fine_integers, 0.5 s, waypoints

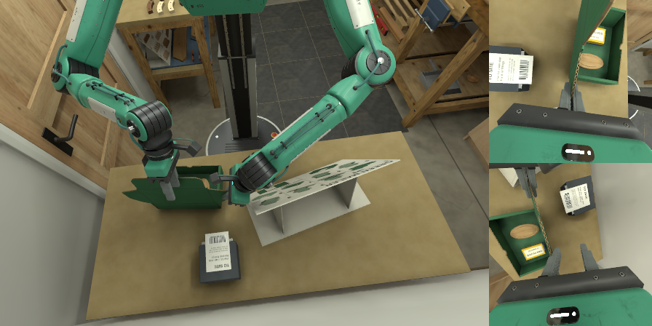R 668 -141 274, 40 0 -92, 92 0 40, 40. L 641 -14 147, -1 -50 -87, -100 0 0, 2. Base. Camera 907 90 876, -46 -6 -89, -1 100 -6
66850,-14120,27386,19965,19924,4170,3959,64143,-1400,14741,19226,-19281,5094,226,0,0,0

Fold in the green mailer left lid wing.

63187,-14133,24210,21160,21077,2189,4008,64143,-1417,14823,19243,-19257,5101,0,-5,2,1
